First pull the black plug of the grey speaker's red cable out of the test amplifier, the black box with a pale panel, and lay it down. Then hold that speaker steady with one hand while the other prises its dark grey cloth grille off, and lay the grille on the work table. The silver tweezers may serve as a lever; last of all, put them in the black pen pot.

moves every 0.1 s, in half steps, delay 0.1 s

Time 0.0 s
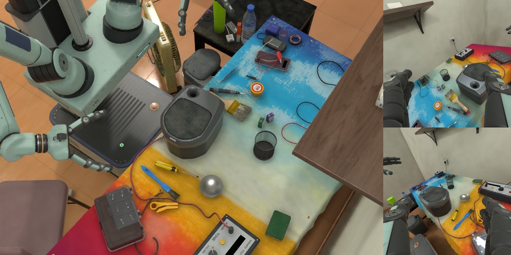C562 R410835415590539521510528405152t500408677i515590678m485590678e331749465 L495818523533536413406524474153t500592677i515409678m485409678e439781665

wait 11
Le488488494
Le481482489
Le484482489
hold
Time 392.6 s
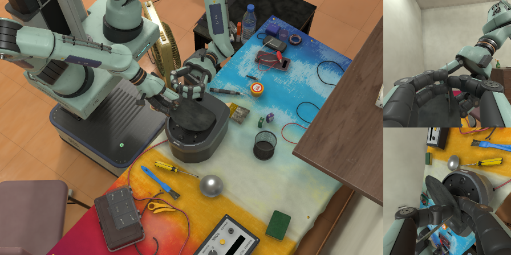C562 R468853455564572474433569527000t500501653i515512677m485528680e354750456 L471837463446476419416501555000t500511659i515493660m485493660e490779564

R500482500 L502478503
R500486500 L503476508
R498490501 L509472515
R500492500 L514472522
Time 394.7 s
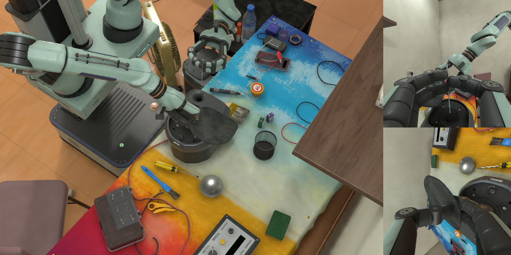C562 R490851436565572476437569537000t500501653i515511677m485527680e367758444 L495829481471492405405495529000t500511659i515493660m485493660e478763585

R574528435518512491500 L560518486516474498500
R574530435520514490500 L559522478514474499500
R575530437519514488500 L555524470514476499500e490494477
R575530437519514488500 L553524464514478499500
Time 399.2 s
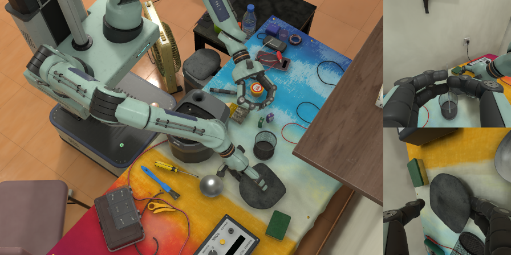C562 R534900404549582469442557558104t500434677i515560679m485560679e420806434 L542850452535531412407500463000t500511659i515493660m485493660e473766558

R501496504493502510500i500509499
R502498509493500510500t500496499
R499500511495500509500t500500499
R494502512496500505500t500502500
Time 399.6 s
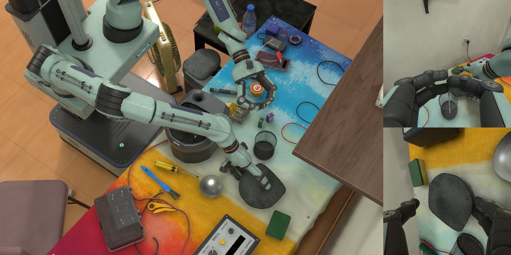C562 R534900406542584465438555556123t500424677i515570678m485570679e424806438 L542850452535531412407500463000t500511659i515493660m485493660e473766558

R491500512t500502500
R490500510t500502500
R493498510t500502500
R495500506
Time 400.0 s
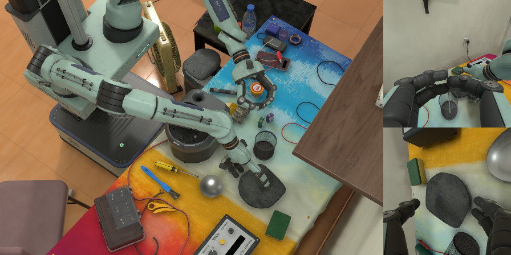C562 R532900408541584464437554555121t500427676i515570678m485570679e423804439 L542850452535531412407500463000t500511659i515493660m485493660e473766558

Li500520485m500519487
R500500500
hold
hold
R496482501
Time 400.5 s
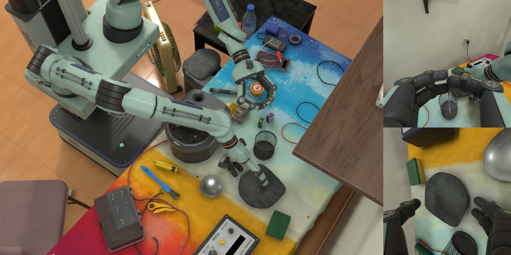C562 R532900409541584464437554555120t500428676i515570678m485570679e423803439 L542850452535531412407500463000t500511659i515493660m485493660e473766558

R492460499 L502502499
R483434498 L505508486
R475420497 L511520471
R461416489501500502500 L519532455e515534453
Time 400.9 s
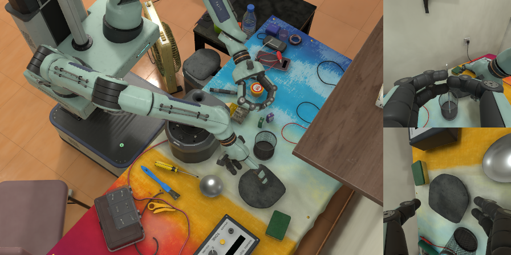C562 R530890408541584464437555555120t500428676i515571678m485570679e418795439 L543851450535531412407500463000t500511659i515493660m485493660e475768555

R447422480 L524538446
R432436471502498503500 L522546447
R424448467504498505500 L519554455
R419456464504498505500 L514560472
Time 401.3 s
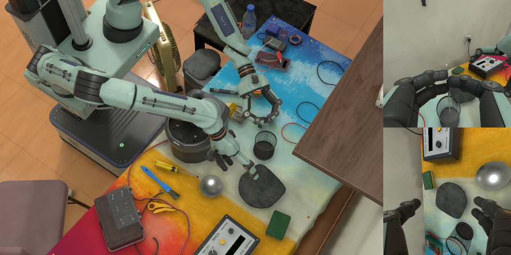C562 R518875404541584465436554555120t500428676i515571678m485570679e405783436 L548860440535531412407500463000t500511659i515493660m485493660e479778545

R415462462504500505500e426464476 L507562482e518546464
R414464460504500505500 L504562492e514542469
R415464462504498505500 L502560496e516540475
R417464461505498506500 L501552502e515534483
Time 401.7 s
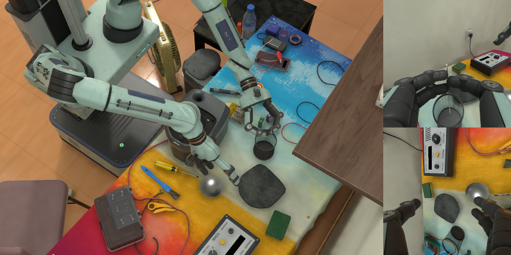C562 R500867396539586467434551556120t500428676i515571678m485570679e389775432 L549873436535531412407500463000t500511659i515493660m485493660e483787538

R417464461 L498542501e512528486
R419464464504498505500 L499532498
R424468467504498505500 L500524500
R442476474
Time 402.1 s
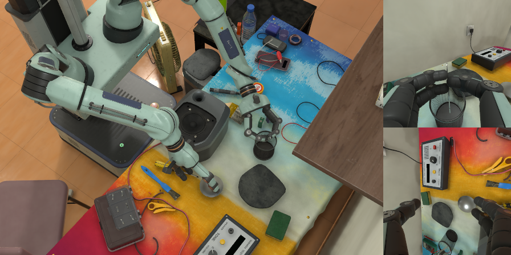C562 R483859388537588470432547556120t500428676i515571678m485570679e374770431 L549882436535531412407500463000t500511659i515493660m485493660e485792536

R461484482502500503500 L501504502
R483490491
R495496496
hold
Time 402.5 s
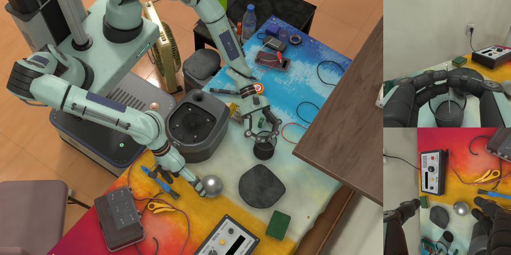C562 R476856385535589471431546556120t500428676i515571678m485570679e370768431 L549883436535531412407500463000t500511659i515493660m485493660e485792536

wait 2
Lt500487491i500511493m500510494
Lt500499500i500501500m500501500
Lt500501500i500499500m500499500
hold
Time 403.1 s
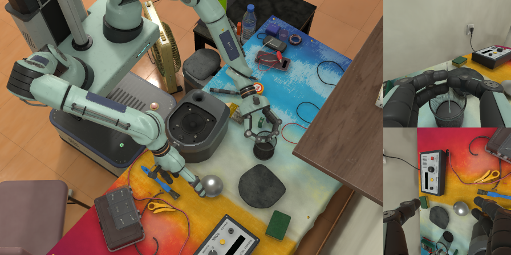C562 R476856385535589471431545556120t500428676i515571678m485570679e370768431 L550883436535531412407500463000t500511659i515493660m485493660e485792536

Lt500501500i500498500m500499500
Lt500501499m500499499
Lt500505499i500495499m500495499
Lt500509499i500489499m500490499
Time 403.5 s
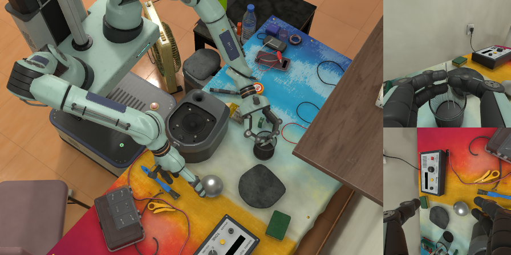C562 R476856385535589471431545556120t500428676i515571678m485570679e370768431 L550883436535531412407500463000t500514659i515491661m485491660e485792536

Lt500512499i500487500m500487500
Lt500511500i500488500m500488500
Lt500510500i500489500m500489500
Lt500510502i500489500m500489500
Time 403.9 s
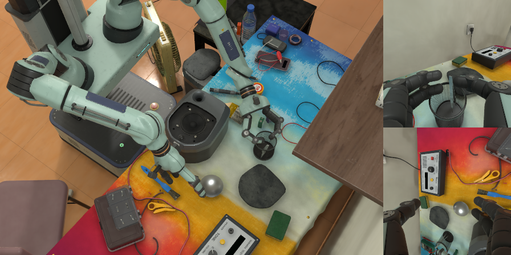C562 R476856385535589471431545556120t500428676i515571678m485570679e370768431 L550883436535531412407500463026t500526658i515478660m485478660e485792536

Lt500510502i500489500m500489500
Lt500506501
hold
Lt500500498
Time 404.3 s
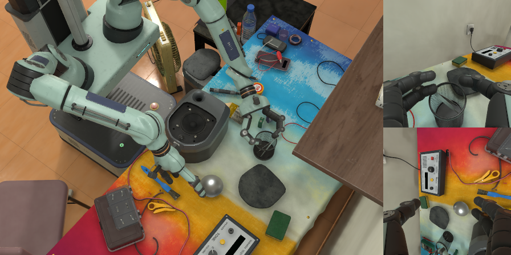C562 R476856385535589471431545556120t500428676i515571678m485570679e370768431 L549883436535531412407500463047t500536660i515466660m485467660e485792536

Lt500500499
hold
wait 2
Lm500500501e505500506
Le517504519
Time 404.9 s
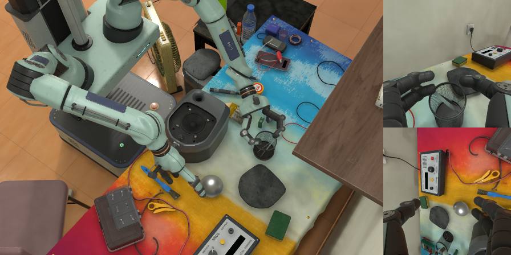C562 R476856385535589471431545556120t500428676i515571678m485570679e370768431 L549883436535531412407500463048t500536659i515465660m485466660e486792537

L500500500e526506530
Le530508535
Le528510536
Le528512536
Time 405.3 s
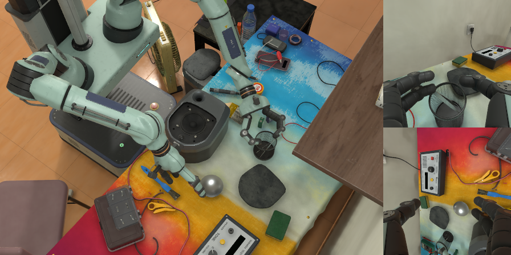C562 R476856385535589471431545556120t500428676i515571678m485570679e370768431 L550883436536531412407501463048t500536659i515465660m485466661e491793543

Lm500500499e528512536
Le527514535
Le527516535
Le526518533
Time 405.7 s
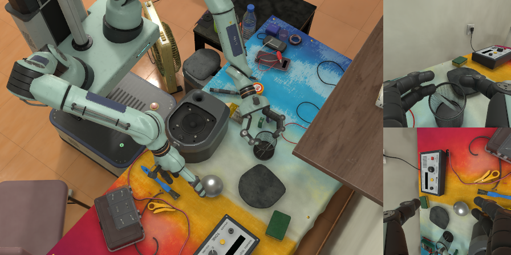C562 R476856385535589471431545556120t500428676i515571678m485570679e370768431 L549883436535531412407500463048t500536659i515465660m485466660e496796551

Le526518533
Le524520532
Le523522533
Le522524531
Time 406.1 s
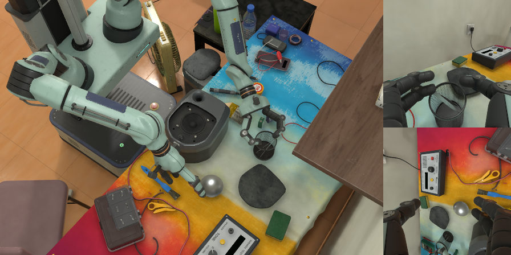C562 R476856385535589471431545556120t500428676i515571678m485570679e370768431 L550883436535531412407500463048t500536659i515465660m485466660e501800557

L498498501e519520528
L496482505e510500525
L494464515
L489442529503500500500
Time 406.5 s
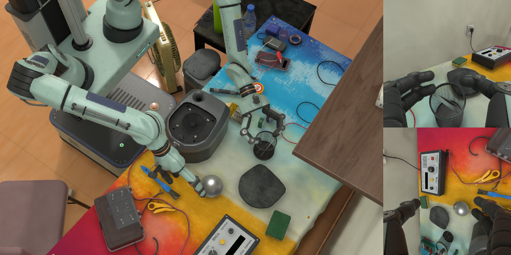C562 R476856385535589471431545556120t500428676i515571678m485570679e370768431 L549879437535531412407500463048t500536659i515465660m485466660e503800563

L486428544507500502500
L482426559511500504500
L482436572516500508500
L481446580522502509500
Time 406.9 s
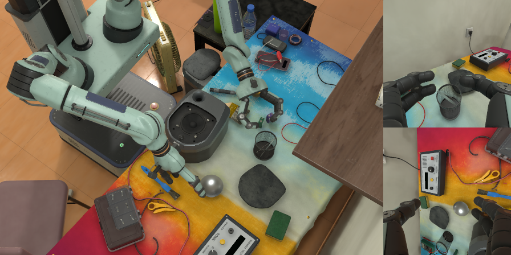C562 R476856385535589471431545556120t500428676i515571678m485570679e370768431 L545864451534540415407501463048t500536659i515465660m485466660e496783573

L481450583523502510500
L482452585526500510500
L482452585526500510500
L481452583525500509500
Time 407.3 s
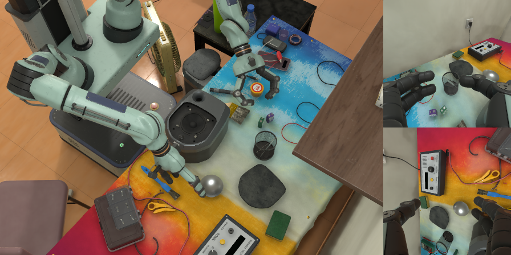C562 R476856385535589471431545556120t500428676i515571678m485570679e370768431 L541855467532554422407501463048t500536659i515465660m485466660e486770588

L483456579523500510500
L485466562519502508500
L490476543515502506500
L497488522
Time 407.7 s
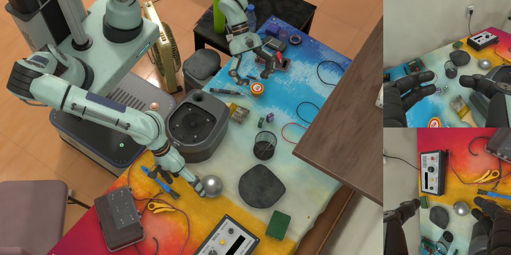C562 R476856385535589471431545556120t500428676i515571678m485570679e370768431 L538848481528565430407501463048t500536659i515465660m485466660e480765600

hold
hold
hold
hold
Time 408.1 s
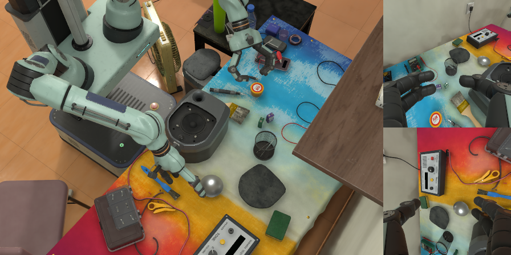C562 R476856385535589471431545556120t500428676i515571678m485570679e370768431 L538848481528567431407501463048t500536659i515465660m485466660e479765601

hold
hold
hold
L498500501
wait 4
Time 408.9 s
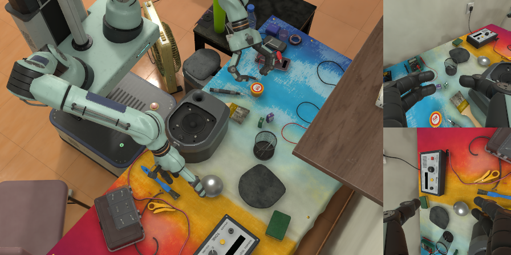C562 R476856385535589471431545556120t500428676i515571678m485570679e370768431 L538848482528567431407501463048t500536659i515465660m485466660e479765601

hold
hold
hold
hold
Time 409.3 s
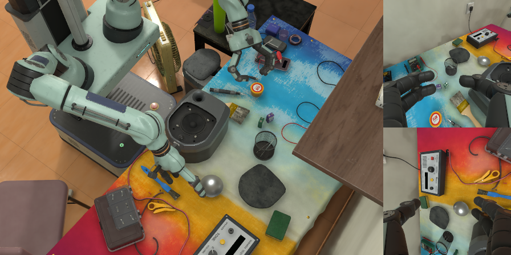C562 R476856385535589471431545556120t500428676i515571678m485570679e370768431 L538848482528567431407501463048t500536659i515465660m485466660e479765601

hold
hold
hold
hold
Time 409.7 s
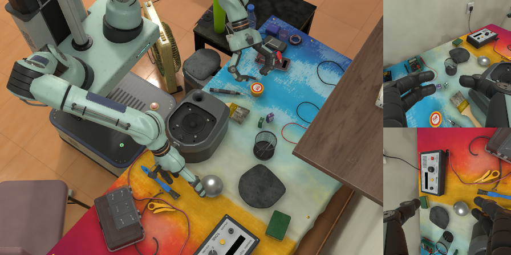C562 R476856385535589471431545556120t500428676i515571678m485570679e370768431 L538848482528567431407501463048t500536659i515465660m485466660e479765601

done
